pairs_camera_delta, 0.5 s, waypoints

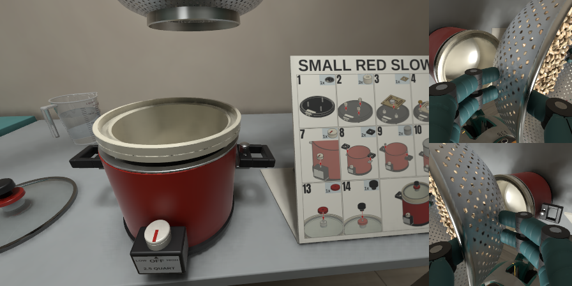R 84 -232 224, -65 69 33, 76 54 36, 0, tips 0 -12 144, 12 5 145, -12 5 145. L -145 -226 209, 66 64 40, 75 -60 -27, 0, tips 0 9 144, 12 -9 146, -12 -8 146. Base. Head -4 29. Camera 272, 0 -88 -48

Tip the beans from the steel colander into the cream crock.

R: position x=+2 y=-3 z=-2 rotation rx=+0.0 ry=-0.5 rz=+1.4 grip=-1 thumb thumb_x=+0 thumb_y=+26 thumb_z=-15 index index_x=+0 index_y=-20 index_z=-11 middle middle_x=+0 middle_y=-20 middle_z=-11 | L: position x=+0 y=-2 z=-2 rotation rx=+0.1 ry=+0.5 rz=-0.8 grip=-1 thumb thumb_x=+0 thumb_y=-24 thumb_z=-14 index index_x=+0 index_y=+23 index_z=-12 middle middle_x=+0 middle_y=+22 middle_z=-12 | base forward=-15 left=+36 turn_left=-0.1
